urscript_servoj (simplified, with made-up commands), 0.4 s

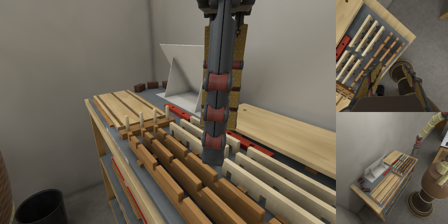R joints 13 14 35 99 0 32 19, 526 -113 225, 0 0 -100, -52 -85 0, 65. Torso joints 411. Base. Camera 432 -278 321, 21 90 -38, 97 -24 -3
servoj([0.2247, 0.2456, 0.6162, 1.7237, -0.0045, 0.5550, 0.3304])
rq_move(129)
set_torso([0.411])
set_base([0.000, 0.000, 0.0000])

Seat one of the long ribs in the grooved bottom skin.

servoj([0.1133, 0.3201, 0.6429, 1.6813, 0.0121, 0.4924, 0.7229])
rq_move(200)
